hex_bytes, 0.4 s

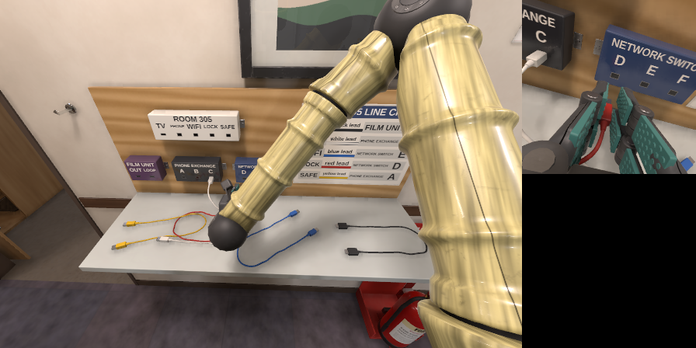R -66 445 508, 3 34 94, 100 1 -3, 14. Head -7 36. Camera 573, 0 59 81, 100 0 0

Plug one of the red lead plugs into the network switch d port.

92580F93F7C38017FAFFF800800
